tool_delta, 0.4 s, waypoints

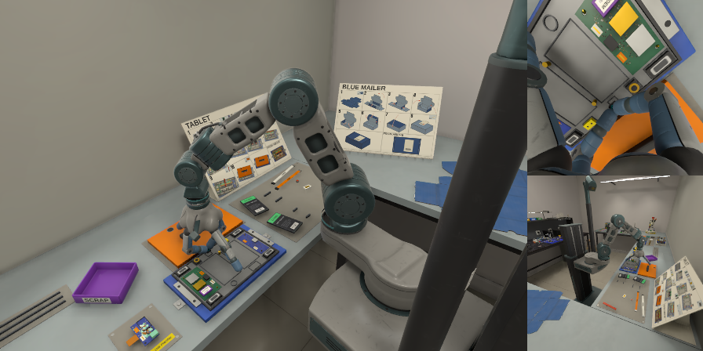R -184 618 641, 0 100 0, -74 0 67, 160, tips 0 -126 136, 9 0 143, 0 125 137, -10 0 143. Base. Camera 1473, -2 52 86, 100 4 0

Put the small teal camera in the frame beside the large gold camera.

R500500504500500500500t500500500i491500493m500501500r509500493 B500500500
